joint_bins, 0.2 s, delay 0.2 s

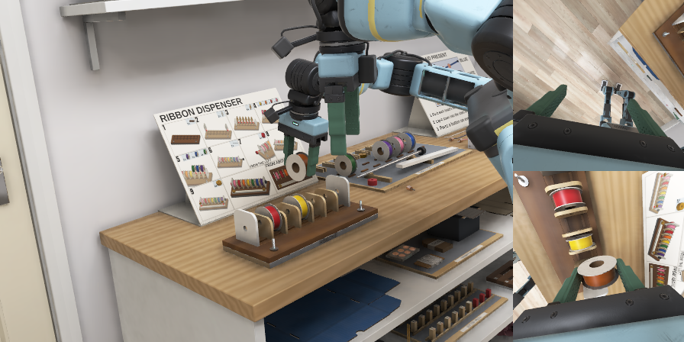R joints 138 30 -91 90 -89 96 0, 583 -159 145, 17 -11 -98, 85 -49 20, 62. L joints 18 132 48 108 137 -98 45, 393 284 319, 0 0 -100, 0 -100 0, 110. Torso joints 305. Base. Camera 240 1131 523, 32 -91 -28, -95 -30 -8

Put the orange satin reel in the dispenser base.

127 112 128 111 127 128 127 115 128 128 128 128 128 128 128 255 128 128 128 128
